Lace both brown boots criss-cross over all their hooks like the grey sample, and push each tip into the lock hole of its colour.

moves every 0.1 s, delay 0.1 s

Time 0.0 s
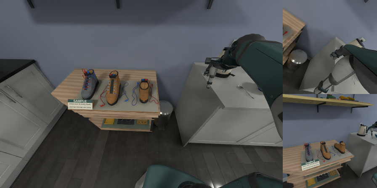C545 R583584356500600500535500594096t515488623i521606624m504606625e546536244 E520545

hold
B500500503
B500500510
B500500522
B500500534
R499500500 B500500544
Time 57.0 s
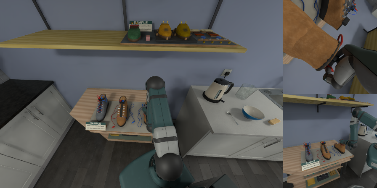C544 R515680395551510585415494552000t518535606i519554609m507545563e512584348 E475544

Rt500498500i500502500
Rt500496500i499504500
Rt499491500i499512499m500499503
Rt499492499i498512498m500500506
Rt499497500i499507499m500500506
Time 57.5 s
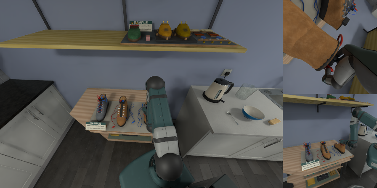C544 R515680395551510585415494552007t518530607i518559609m507544563e512584348 E475544

Rt500502500i500501499m500500506
Ri500498500m500499505
Rm500499504
Rm500500503
R499500500t500501500
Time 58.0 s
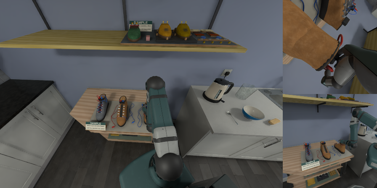C544 R515680395551510585415494552011t518528606i517565608m507543573e512584348 E475544

R498499499
R497496497500499500500
R495491493t499495500i499505500
R493485489500498500500
R492477487500498500500
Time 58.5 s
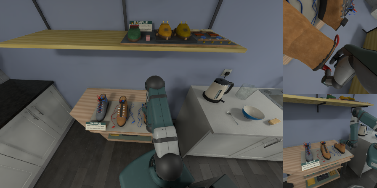C544 R513678394550510586414494551012t517528606i517566608m507544574e511582347 E475544

R494468487500498500500t500498500
R497471490
R499485495
hold
R500500501
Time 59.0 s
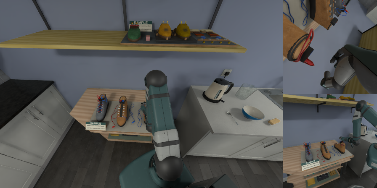C544 R511666389548511587413494548018t517524606i517570608m507544574e510570339 E475544

hold
R501498503499500502500
R501496509497501506500
R502494515495502510500
R502491520493503512500
